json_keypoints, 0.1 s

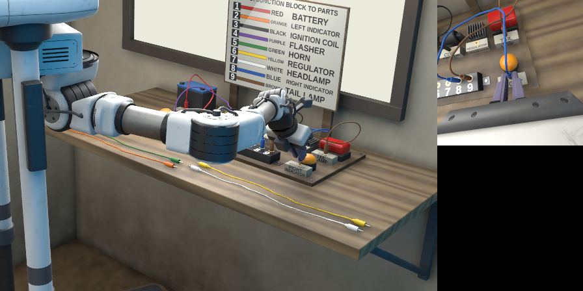R 850 -46 69, 61 23 -76, 35 -94 0, 10. Base. Camera -218 -1372 727, 49 80 -36, 86 -51 5
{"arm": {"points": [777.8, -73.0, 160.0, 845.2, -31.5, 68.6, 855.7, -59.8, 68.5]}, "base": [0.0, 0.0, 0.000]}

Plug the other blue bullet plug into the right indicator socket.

{"arm": {"points": [778.3, -73.0, 153.6, 847.6, -36.3, 62.2, 854.6, -55.0, 62.1]}, "base": [0.1, 0.0, 0.000]}
